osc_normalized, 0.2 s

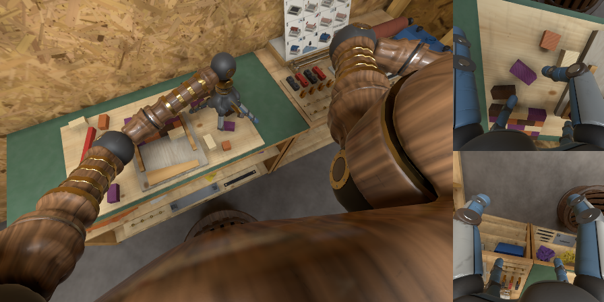R 70 -748 228, 0 0 -100, 46 89 0, 195, tips 0 -110 179, 109 0 179, 0 109 179, -109 0 179. L 563 -201 98, -1 1 -100, -85 52 1, 82, tips 0 51 179, 142 0 161, 0 -51 179, -146 0 157. Base. Camera 92 -27 835, 39 -15 -91, -37 -93 0

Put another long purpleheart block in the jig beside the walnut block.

[0.000, -0.004, -0.003, 0.000, 0.000, 0.000, -1.00, 0.000, 0.000, 0.000, 0.000, 0.000, 0.000, 0.000, 0.000, 0.000, 0.000, 0.000, 0.000, -0.012, -0.076, -0.144, -0.004, -0.004, 0.086, 0.16, 0.000, 0.000, 0.000, 0.000, 0.000, 0.000, 0.000, 0.000, 0.000, 0.000, 0.000, 0.000, 0.000, 0.000, 0.000]
